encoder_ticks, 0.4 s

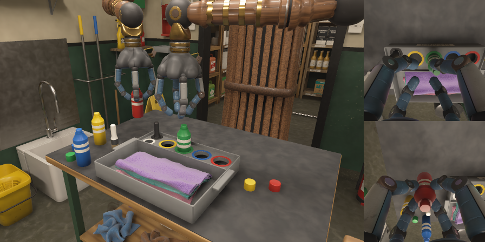R joints 61 73 -110 115 66 -80 15, 564 -263 167, 0 0 -100, 71 70 0, 38, tips 0 -29 179, 31 0 179, 0 28 179, -27 0 178. L joints 24 63 -94 97 62 -89 29, 613 -30 167, 1 -1 -100, -70 71 -1, 39, tips 0 29 179, 29 0 179, 0 -29 179, -30 0 179. Torso joints 504. Base. Camera 1231 397 428, -77 -52 -37, -56 83 0
2738,2883,797,3362,2795,1138,2222,38,0,-29,179,31,0,179,0,28,179,-27,0,178,2316,2765,975,3152,2757,1039,2381,39,0,29,179,29,0,179,0,-29,179,-30,0,179,504,0,0,2048

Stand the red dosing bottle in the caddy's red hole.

2632,2852,819,3359,2784,1108,2319,23,0,-23,176,20,0,174,0,17,174,-18,0,174,2441,2775,936,3212,2762,1043,2326,39,0,29,179,29,0,179,0,-29,179,-30,0,179,504,0,0,2048
